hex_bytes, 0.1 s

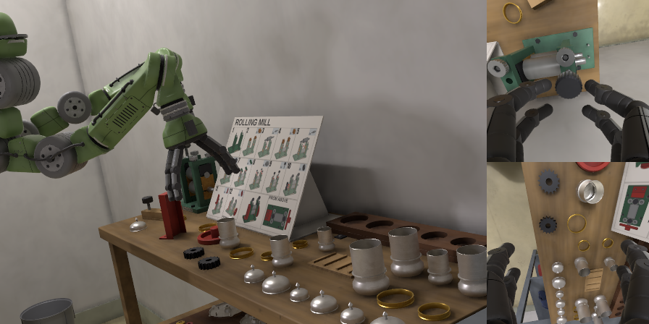R -131 246 1330, 20 98 -5, 84 -14 52, 126, tips 18 -74 147, 18 74 147, -18 74 147, -18 -74 147. L -209 225 1943, 10 99 4, -34 0 94, 40, tips 19 28 146, 18 -28 146, -18 -27 147, -18 27 146. Base. Camera 430, -3 16 99, 98 17 0

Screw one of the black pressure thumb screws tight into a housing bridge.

8008008008008008000008008008008008008008008008008008008008088327FB7B97FF54BAEA800800800800800800800800800800800800800800800
